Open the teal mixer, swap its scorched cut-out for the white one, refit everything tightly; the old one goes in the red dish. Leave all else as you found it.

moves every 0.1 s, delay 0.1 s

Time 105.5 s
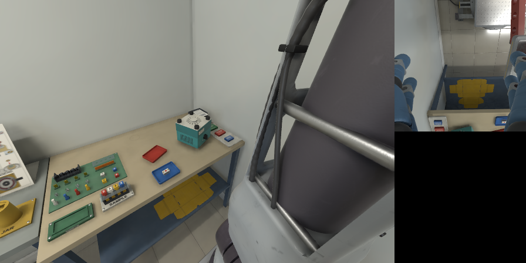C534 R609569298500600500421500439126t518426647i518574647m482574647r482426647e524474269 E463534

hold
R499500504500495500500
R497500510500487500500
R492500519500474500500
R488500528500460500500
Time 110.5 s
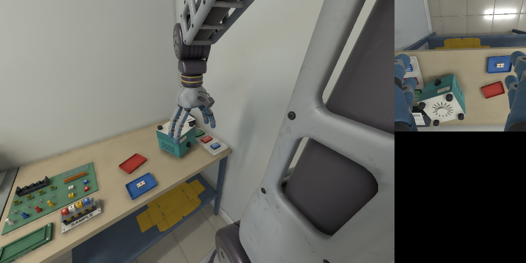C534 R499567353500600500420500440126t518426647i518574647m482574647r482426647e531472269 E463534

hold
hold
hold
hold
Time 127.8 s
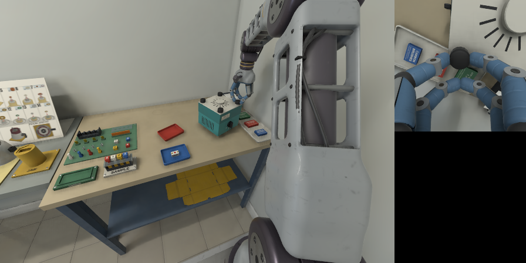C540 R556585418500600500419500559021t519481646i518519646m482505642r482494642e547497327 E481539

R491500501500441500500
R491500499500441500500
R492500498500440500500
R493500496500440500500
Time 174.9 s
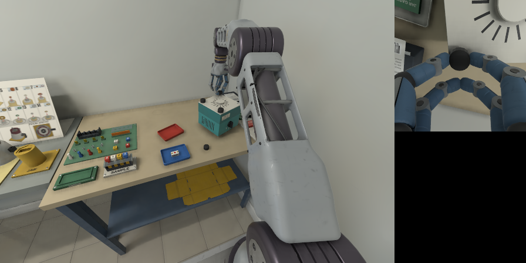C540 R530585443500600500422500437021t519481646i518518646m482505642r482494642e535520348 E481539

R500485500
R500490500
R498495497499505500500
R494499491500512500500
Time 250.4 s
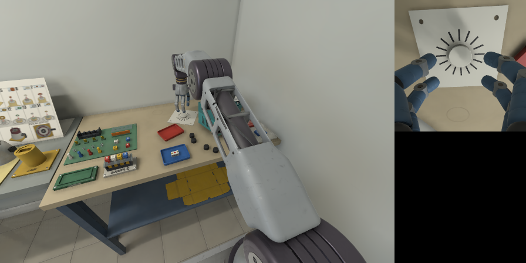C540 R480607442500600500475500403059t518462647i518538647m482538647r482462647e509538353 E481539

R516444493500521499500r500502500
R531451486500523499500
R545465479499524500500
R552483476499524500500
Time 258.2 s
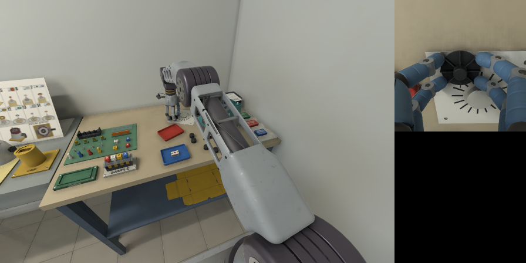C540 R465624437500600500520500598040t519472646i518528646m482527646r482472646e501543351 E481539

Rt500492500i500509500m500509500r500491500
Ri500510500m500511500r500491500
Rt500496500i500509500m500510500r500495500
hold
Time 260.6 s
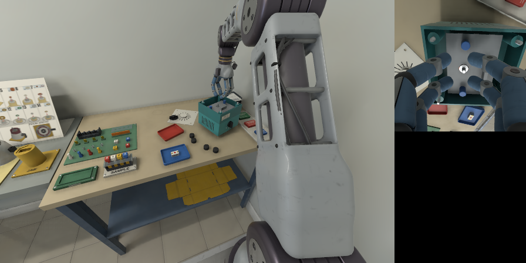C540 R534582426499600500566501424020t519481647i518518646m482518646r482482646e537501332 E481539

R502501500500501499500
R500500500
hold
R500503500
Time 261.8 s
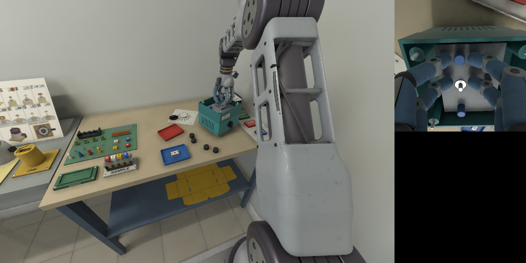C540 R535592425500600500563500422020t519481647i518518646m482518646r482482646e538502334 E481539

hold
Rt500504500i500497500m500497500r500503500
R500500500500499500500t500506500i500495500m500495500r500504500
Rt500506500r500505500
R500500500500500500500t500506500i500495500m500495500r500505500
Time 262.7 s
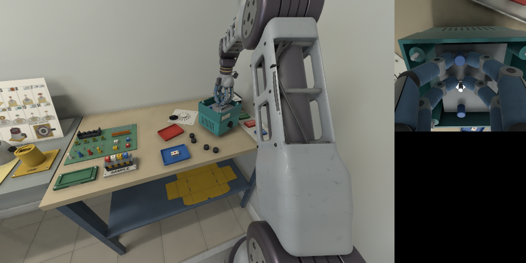C540 R535592425500600500563500423013t519486647i518515647m482510647r482490647e538502334 E481539

Rm500495500r500505500
Rt500508497i500489496m500490495r500510495
Rt500522489i500469483m500471481r500529481
Rt500534479i500455467m500458464r500542464
Rt500536475i500452462m500456459r500544460
Rm500456460
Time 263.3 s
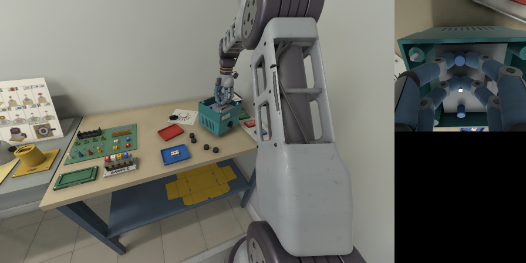C540 R535593425500600500563500423008t519488646i518512645m482504645r482495645e538503334 E481539

Rt500533478i500455466m500458464r500542465
Rt500533478i500454465r500542464
Rt500535476i500453462m500456461r500544461
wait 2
R500500500503500497500
R499500500505500493500
R499501499506501492500
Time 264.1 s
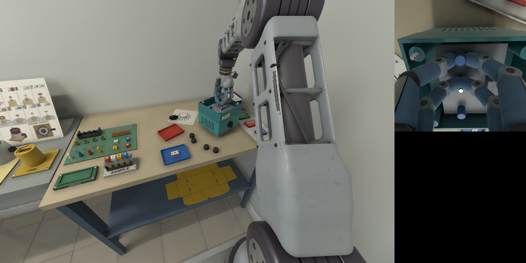C540 R535593425503600503563500423007t519489645i518512645m482504645r482495645e537502333 E481539

R500501499506500493500t500532479i500456467m500459466r500541466
R500501499505500494500t500531480i500456468m500460467r500540467
R500501499504500495500
R500502500t500535476i500453462m500456461r500544461
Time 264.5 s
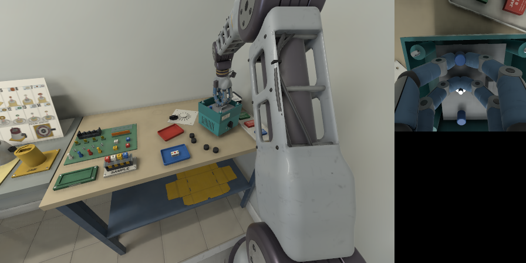C540 R535593425512599510563500422007t519489645i518512645m482504645r482495645e535499330 E481539

hold
hold
R501500501497500503500t500531481i500457469m500460468r500540468
R501498501494500506500t500528483i500460473m500463472r500537472
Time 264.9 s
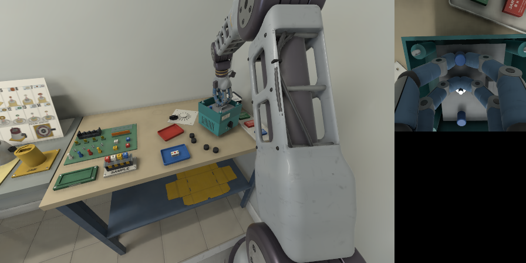C540 R535593425513599511563500422007t518489645i518512645m482504645r482495645e534498329 E481539

R501495501494500508500t500526485i500462476m500466475r500534475
R501493501494500508500t500525486i500464478m500468477r500532477
R502489501495500506500t500522489i500468482m500471481r500529481
R500485501497500503500t500515493i500476488m500479488r500521488
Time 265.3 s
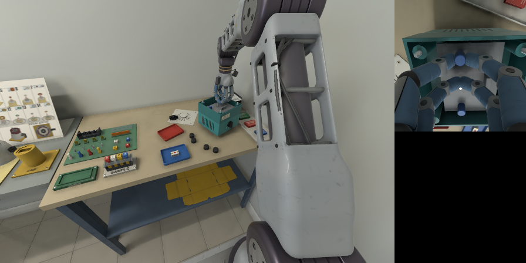C540 R535590425502600502563500422008t518488646i518512646m482504645r482495645e537501332 E481539

R500481500t500509496i500485494m500487494r500513494
R498481500499498501500t500510496
R490486500499486501500m500487494r500513494
R477493500500472500500r500513494
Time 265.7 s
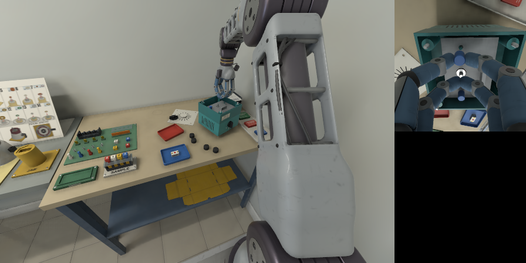C540 R535583425500600500566500425009t518487646i518512646m482505646r482494645e538501332 E481539

R459498500500458500500
R445499500500448500500t500512495i499484493m500486493r500514493
R438500501500443500500t500514494i499481492m500483491r500517491
R437500500500442500500t500517493i499478490m500480489r500520489
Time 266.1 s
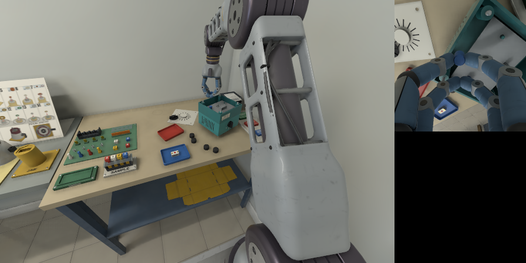C540 R516581425500600500598500481009t518487646i518512646m482505646r482494646e530502333 E481539

R440501501500442501500t500518491i499475487m500477486r500523486
R447503500500442501500t500520490i499472485m500474484r500526484
R463515500500442501500t500522489i499469483m500472482r500528482
R479530500500442501500
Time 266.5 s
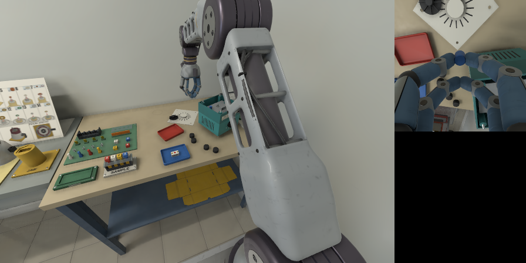C540 R491583426500600500578500562008t518488646i518512646m482505645r482495645e519507335 E481539

R492547501500443501500i499469483
R497557500501446500500i499469483
R500559500501460500500
R501553500500475500500
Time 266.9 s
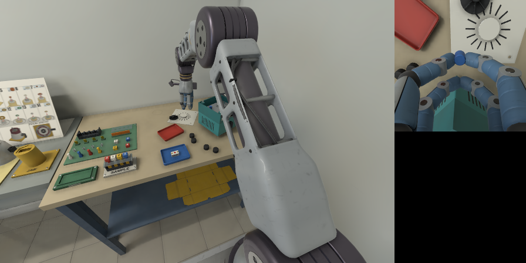C540 R488603426500600500509500600008t518488646i518512646m482505645r482495645e515512338 E481539

R501544500500488500500t500519490i499473485m500475485r500524485
R500534500t500512495i499482492m500484492r500516492
R500523500t500509496i499486494m500488494r500512494
R500514500i499486494
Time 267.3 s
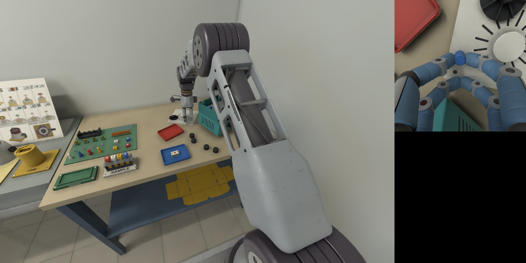C540 R488621426500600500493500600009t518487646i518512646m482505645r482495645e513518343 E481539

R500506500i499486494
Ri499486494
Rt500512495i499484493m500486493r500514493
Rt500514494i499481491m500483491r500517491
Rt500512495i499484493m500486493r500514493
Rt500504499i500495498m500495498r500505498
R500500500t500499500i500501500m500501500r500499500
hold
R500500500t500499500m500501500r500499500
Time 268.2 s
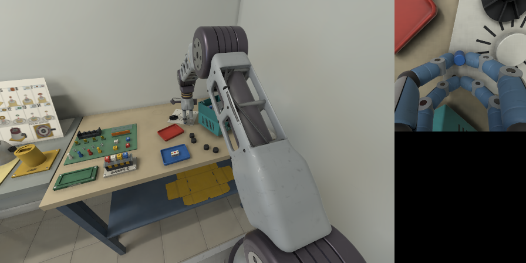C540 R488623426500600500493500600011t518486647i518514646m482506646r482493646e513520344 E481539

Rt500499500i500501500
Rt500497500i500503500m500503500r500497500
Rt500493500i500507500m500509500r500491500
Rm500511500r500489500
Rt500497500i500504501m500509501r500491501
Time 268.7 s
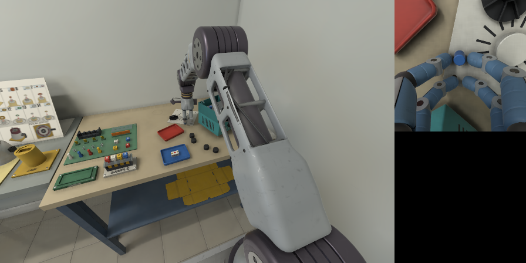C540 R488623426500600500494500600022t518480647i518518646m482512646r482487646e513520344 E481539

Rt500501500i500500501m500506501
R500498500t500502500m500502501r500499501
R500490500t500503499i500496499m500496499r500504499
R500480500t500502500i500498500m500499500r500501500
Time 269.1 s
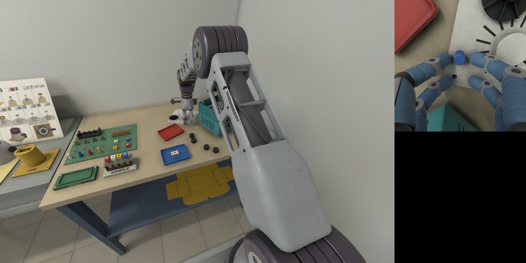C540 R488623426500600500494500600024t518480647i518520647m482519647r482481647e513519344 E481539

R500464500i500499500
R500450500
R500443500500498500500m500501500r500499500
R500444500499494500500
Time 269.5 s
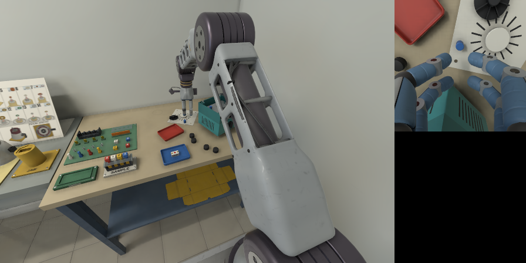C540 R488605426500600500493500600020t518482647i518518647m482518647r482482647e514514340 E481539

R500447500499485500500
R501453500500475500500
R502468500500469500500
R506484498500468500500
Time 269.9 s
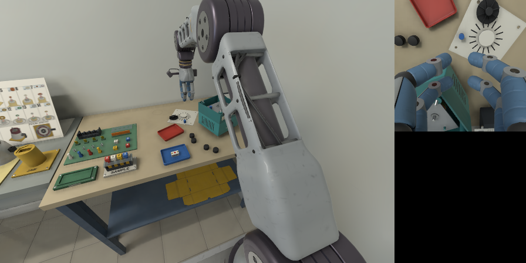C540 R488584426500600500466500594020t518482647i518518647m482518647r482482646e516509336 E481539

R518496494500474500500
R533498489500483500500
R545500486500492500500
R552500484
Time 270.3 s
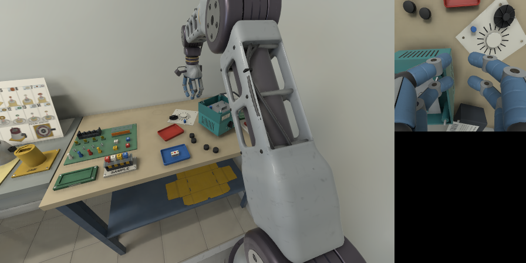C540 R498582423500600500437500578020t518482647i518518647m482518647r482482646e520504332 E481539

R552500484
R547501485
R533501489
R520501494
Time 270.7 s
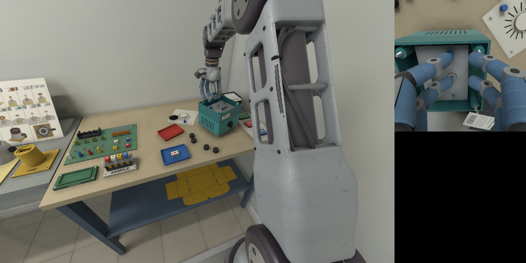C540 R519582416500600500437499578020t518482647i518518647m482518647r482482646e530495325 E481539

R509501498
hold
hold
hold
R499509500
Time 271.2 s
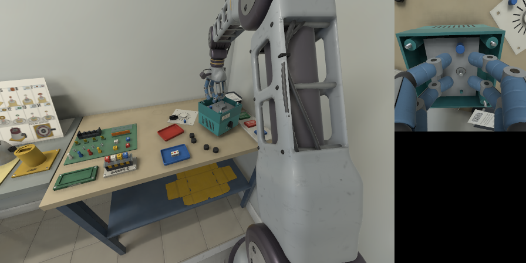C540 R523582415500600500437500578020t518482647i518518647m482518647r482482646e533494323 E481539

R499517500
R499521500
R500519500
R500515500
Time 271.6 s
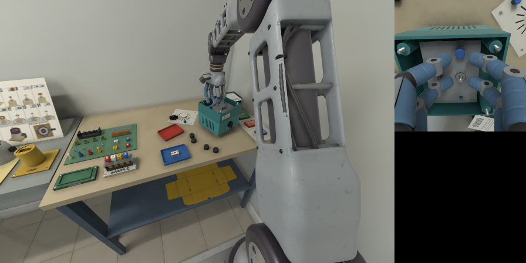C540 R522587415500600500437500578020t518482647i518518647m482518647r482482646e532495325 E481539

R500510500
hold
hold
hold
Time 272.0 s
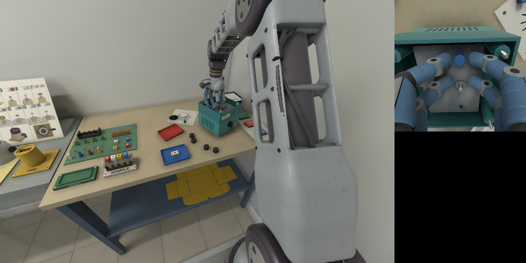C540 R522592415500600500437500578020t518482647i518518647m482518647r482482646e532496326 E481539

R500500500
Rt500502500i500498500m500498500r500501500
R500501500t500505500i500494500m500495500r500505500
Rt500505500
Rt500505500i500494500m500495500r500505500
Rt500500499i500499500m500495500r500505500
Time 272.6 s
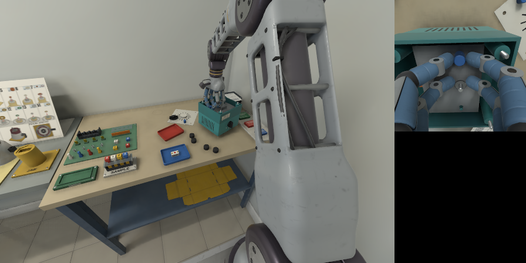C540 R522593415500600500437500578013t518485647i518514647m482515647r482485647e532496326 E481539

Rt500500499i500499499m500495500r500505500
Rm500495500r500505500
Rm500495500r500505500
Rm500495500r500505500
